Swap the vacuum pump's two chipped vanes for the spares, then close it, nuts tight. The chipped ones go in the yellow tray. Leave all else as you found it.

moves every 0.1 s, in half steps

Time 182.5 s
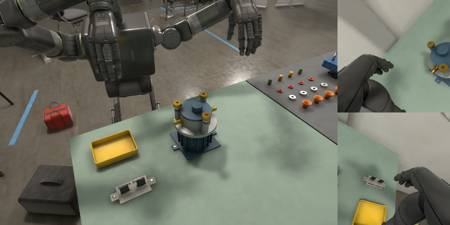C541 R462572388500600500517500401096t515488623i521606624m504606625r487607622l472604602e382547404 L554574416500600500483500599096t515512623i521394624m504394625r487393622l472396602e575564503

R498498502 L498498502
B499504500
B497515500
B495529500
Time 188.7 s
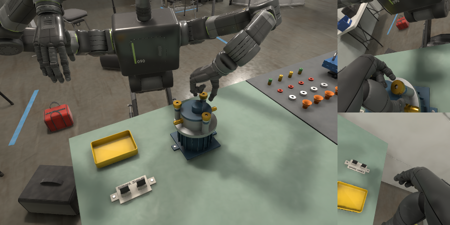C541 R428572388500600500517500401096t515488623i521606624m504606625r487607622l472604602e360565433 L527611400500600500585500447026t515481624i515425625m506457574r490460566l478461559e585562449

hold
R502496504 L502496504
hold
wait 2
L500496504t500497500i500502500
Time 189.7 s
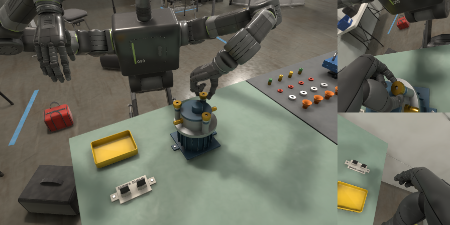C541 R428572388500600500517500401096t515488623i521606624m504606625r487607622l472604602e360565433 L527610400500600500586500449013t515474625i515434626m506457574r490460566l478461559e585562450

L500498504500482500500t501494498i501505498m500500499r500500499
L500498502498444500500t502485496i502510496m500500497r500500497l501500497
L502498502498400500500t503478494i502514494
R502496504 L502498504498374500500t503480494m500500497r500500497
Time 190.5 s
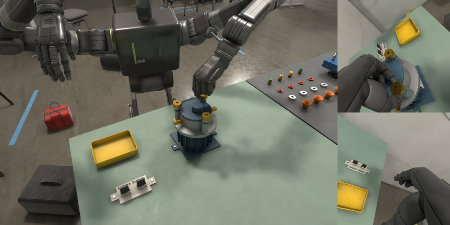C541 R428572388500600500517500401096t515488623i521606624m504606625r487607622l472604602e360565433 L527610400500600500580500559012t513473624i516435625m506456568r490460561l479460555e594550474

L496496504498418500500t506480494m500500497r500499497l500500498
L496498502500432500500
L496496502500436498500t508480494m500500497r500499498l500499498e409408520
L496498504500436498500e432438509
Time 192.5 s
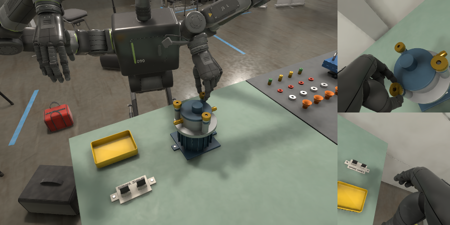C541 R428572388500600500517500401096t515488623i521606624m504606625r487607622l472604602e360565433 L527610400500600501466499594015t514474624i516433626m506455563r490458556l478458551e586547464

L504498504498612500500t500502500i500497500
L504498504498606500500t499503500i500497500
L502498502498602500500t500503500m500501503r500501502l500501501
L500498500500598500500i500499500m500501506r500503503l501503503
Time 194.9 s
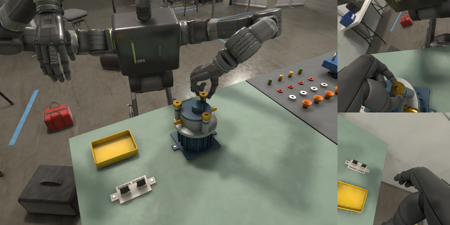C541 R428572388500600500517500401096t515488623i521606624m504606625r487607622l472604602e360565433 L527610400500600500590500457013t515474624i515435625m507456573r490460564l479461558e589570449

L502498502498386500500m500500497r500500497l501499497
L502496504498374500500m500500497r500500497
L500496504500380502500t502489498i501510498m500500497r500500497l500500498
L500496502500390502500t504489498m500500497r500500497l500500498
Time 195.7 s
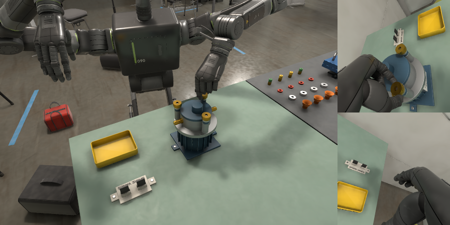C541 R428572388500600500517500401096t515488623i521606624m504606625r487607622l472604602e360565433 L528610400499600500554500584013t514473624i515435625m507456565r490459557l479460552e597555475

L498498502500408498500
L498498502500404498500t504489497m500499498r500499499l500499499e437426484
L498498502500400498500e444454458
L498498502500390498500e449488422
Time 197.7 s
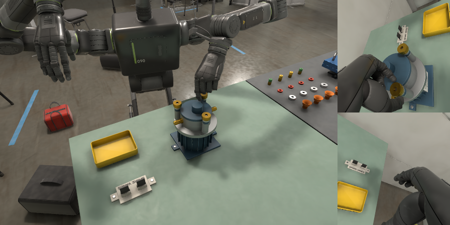C541 R428572388500600500517500401096t515488623i521606624m504606625r487607622l472604602e360565433 L527610400501600500560499580019t514477624i515429626m507456566r490458558l478459553e600565471

L500498502500600502500m499500506r500501506l501501504
L500500502500604500500m499500506r500501503l500500503
L500498502500612500500m500501504r500500502l500500502
L500498502500622500500m500500502r500500502e457504422
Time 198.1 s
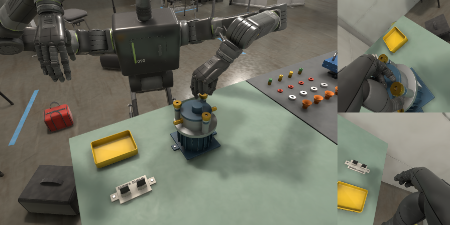C541 R428572388500600500517500401096t515488623i521606624m504606625r487607622l472604602e360565433 L527610400501600500598499521020t515477624i515428626m506457573r490460563l478460557e598571462

L498498502500626500500m500500501e439488414
L498498502500618500500r500500502l501500501
L498498502500578500500r500500502
hold
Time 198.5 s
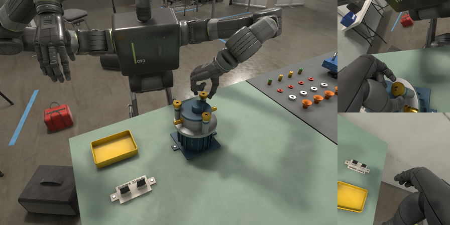C541 R428572388500600500517500401096t515488623i521606624m504606625r487607622l472604602e360565433 L527610400499600500586501449020t515477624i515428626m506457574r490460565l479460559e588570448

L502498502500506498500l500501501
hold
L502500502i500503499
L502500502500498500500t500495500i500508499
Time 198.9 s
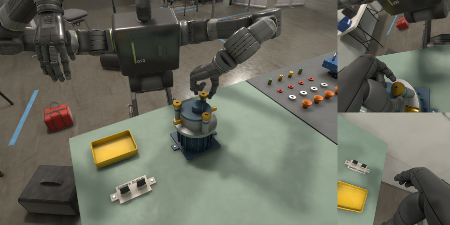C541 R428572388500600500517500401096t515488623i521606624m504606625r487607622l472604602e360565433 L527610400500600500585500447019t515477624i515429626m506457574r490460566l478461560e587570447

L502500502500496500500t500489500i500512500
L502498502500492500500t500499500i500501500
L502498502500488500500t501496499i501503499m500500499r500500499l501499499
L502498502500460500500t502492498i502508497m500500497r500500497l501500497
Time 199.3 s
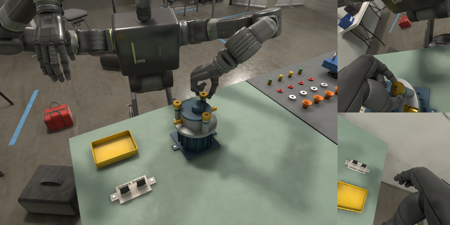C541 R428572388500600500517500401096t515488623i521606624m504606625r487607622l472604602e360565433 L527610400500600500587500450014t514474625i515433626m506457574r490460566l478461560e588570448

L502498502500416498500t501490497i501510497l501500497
L502498504498384500500t502489497i501511497m500500497r500500497l501500497
L502496504498372500500m500500497r500500497l501500497
L502496504498380502500t502490498m500500497
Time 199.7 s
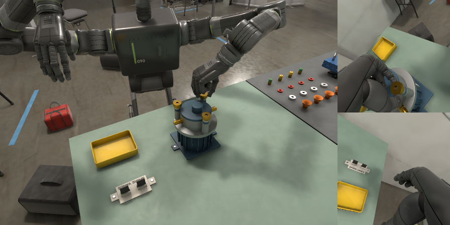C541 R428572388500600500517500401096t515488623i521606624m504606625r487607622l472604602e360565433 L528610400501600500599499517012t514472624i515434625m506457570r490460562l479461555e597567463

L500496502498394502500m500500497r500500497l500500498e518468565
L498496502498402502500m500500497l500500498
L498496502500406500500t503490498m500500497r500499497l500499498
L498496504500408500500
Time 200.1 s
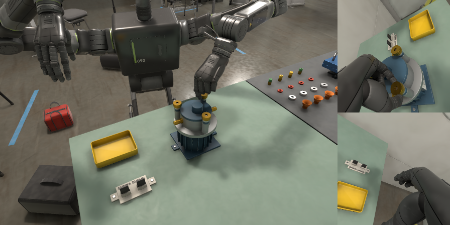C541 R428572388500600500517500401096t515488623i521606624m504606625r487607622l472604602e360565433 L528610400500600501565500576012t514473624i515435625m506457566r490460559l479461553e598558474

L498496504498408500500m500499498l500499499
L498498504498408500500
L498498502498404498500m500499498r500499499l500499499e437424484
L498498502500400498500e442454456
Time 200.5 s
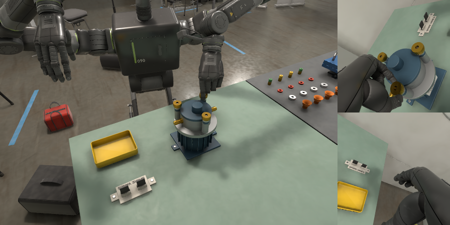C541 R428572388500600500517500401096t515488623i521606624m504606625r487607622l472604602e360565433 L528610400499600500508500600013t514473624i515434625m506455564r490459557l479459552e590544475

L498498502500388498500e447488420
L498496502500386500500t504490498r499499499l500499499e454514402
L498496502498424498500e465514429
hold
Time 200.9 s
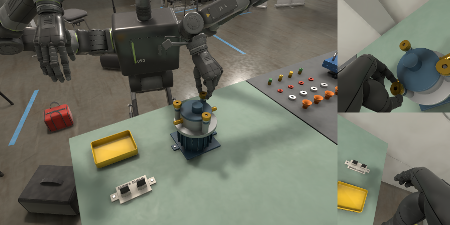C541 R428572388500600500517500401096t515488623i521606624m504606625r487607622l472604602e360565433 L528610400500600500444500583013t514473624i515435625m506455563r490458556l478458551e581544460

hold
hold
Li501510498r500499500
L498498500500508500500t502495499i501505499
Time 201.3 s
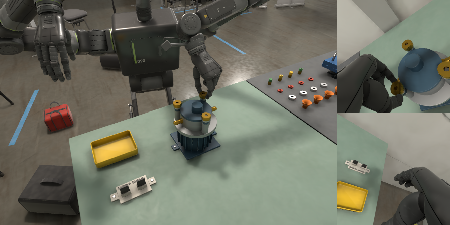C541 R428572388500600500517500401096t515488623i521606624m504606625r487607622l472604602e360565433 L528610401500600500442500582013t514473624i515434625m506455563r490458556l478458551e581544459

L498498500500522500500t499500500i501500500r500501500
L498498500500562500500t500501500i500499500r500501500
L498498502500600500500t500502500i500499500e580562551
L502498502500616500500t500502500i500498500
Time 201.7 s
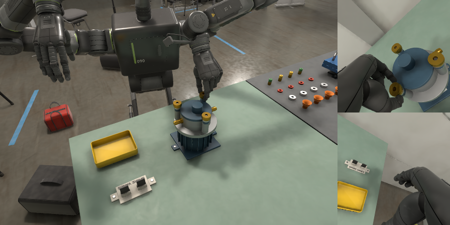C541 R428572388500600500517500401096t515488623i521606624m504606625r487607622l472604602e360565433 L527610400500600500476500597016t514475624i515432625m506455563r490458556l478458550e589550465

L506498502500612502500t500503500i500497500
L504498502500604502500i500498500m500500501r500500501l500500501e551568534
L500498502498600502500m500501504r500501502l501502502
L500498500498598500500t501501500i500499500m500502507r500501506l501502505
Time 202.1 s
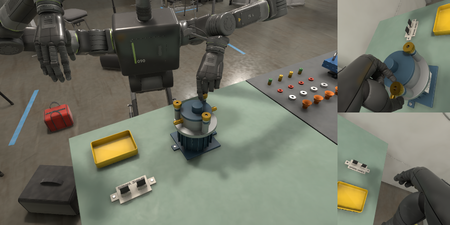C541 R428572388500600500517500401096t515488623i521606624m504606625r487607622l472604602e360565433 L527610401500600501539499592019t514477624i515430625m506455563r490459557l478458551e600563471

L500496500498600500500m500501507r500501505l500501503e511546482
L500496502500600502500m500500506l500501502
L500498502500604502500m500499504r500500502l500501504
L500498502500612500500m500500502r500500502l501501504
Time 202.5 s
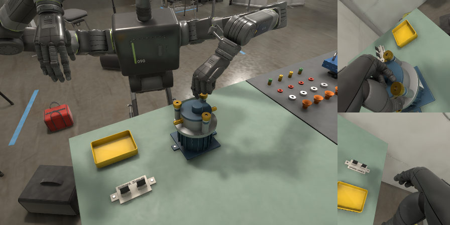C541 R428572388500600500517500401096t515488623i521606624m504606625r487607622l472604602e360565433 L527610400500600500588500548020t515478624i515429626m506457572r490460562l478460555e600571466

L500500502500620500500m500500502r500500502l501500504e457500424
L498500502500628500500r500500502e439488412
L498498502500620500500r500500502
L498498502500580500500
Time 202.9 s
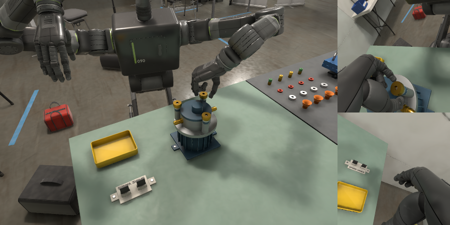C541 R428572388500600500517500401096t515488623i521606624m504606625r487607622l472604602e360564433 L527609400499600500592500460020t515478624i515429626m507457574r490460565l479461560e590570451

hold
hold
hold
hold
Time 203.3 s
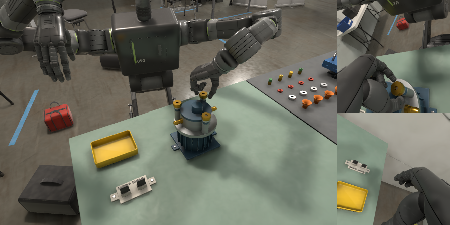C541 R428572388500600500517500401096t515488623i521606624m504606625r487607622l472604602e360565433 L527610400499600500585500447020t515478624i515429626m507457574r490460566l479461560e588570448

hold
hold
hold
hold
L500498502500498500500t500497500i500504500
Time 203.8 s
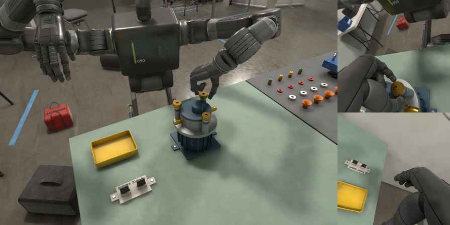C541 R428572388500600500517500401096t515488623i521606624m504606625r487607622l472604602e360565433 L527610400500600500585500447020t515478624i515429626m507457574r490460566l479461560e588570448

L500498502500494500500t500491500i500509500
L500498502500490500500t500498500i500503500
L500498502500482500500t501495499i501505499m500500499r500500499l500500499
L502498502500444500500t501491497i501509497m500500497r500500497l500500497
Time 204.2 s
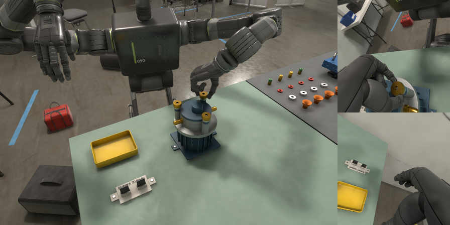C541 R428572388500600500517500401096t515488623i521606624m504606625r487607622l472604602e360565433 L527610400500600500588500453014t515474624i516434626m507457574r490460565l479461560e588570449

L502498502498402500500t501489497i501510497l501500497
L502496504498376500500t502488497i501510497m500500497r500500497
L502496504498372500500t502489498m500500497r500500497l501499497
L500496504498384502500m500500497
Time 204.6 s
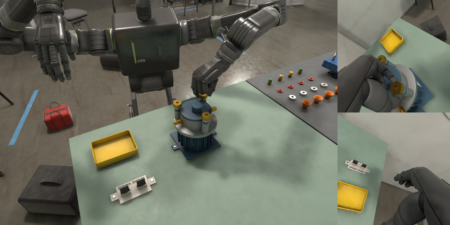C541 R428572388500600500517500401096t515488623i521606624m504606625r487607622l472604602e360565433 L528610400501600500597499525012t514472624i516434625m507457570r490460562l479461556e598566464

L498496504498398502500m500500497r500500497l500500498
L498496502500404502500m500500497r500499497l500500498
L498496502500408500500
L498496504498408500500t504489497m500500497r500499498l500499498
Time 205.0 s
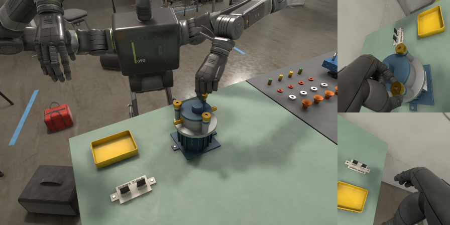C541 R428572388500600500517500401096t515488623i521606624m504606625r487607622l472604602e360565433 L528610400500600501560499580012t513473624i516435625m507457566r490459558l479460553e598556474

L498496504498408500500e456428508
L498496502498406500500
L498496502500404498500t504490498m500499498r499499499l500499499e443442470
L496496502500396498500e448472440
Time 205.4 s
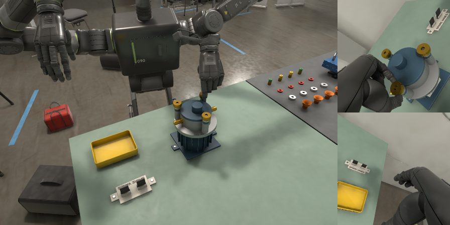C541 R428572388500600500517500401096t515488623i521606624m504606625r487607622l472604602e360565433 L528610401500600500502500600012t514472624i515434625m507456564r490459557l478459552e588543474

L496496500500382498500e450502406
L498496500498400498500e455516410
L498496500498442498500
hold
